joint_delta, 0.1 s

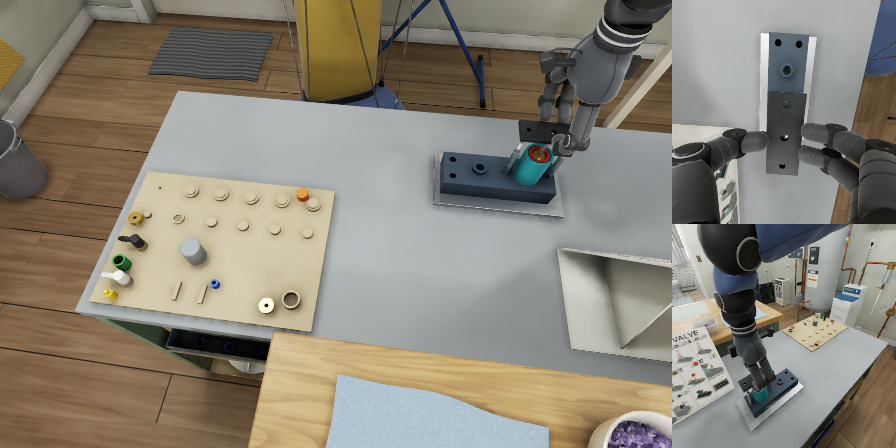R joints 108 2 -117 76 -69 23 7, 857 122 175, 0 0 -100, -92 39 0, 36, tips 0 -30 159, 15 29 160, -15 29 160. Torso joints 673. Base. Camera 1214 -357 704, -47 11 -88, 26 96 -2

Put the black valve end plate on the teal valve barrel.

R496500498508506479509485t500506498i500495499m500495498 B500500500
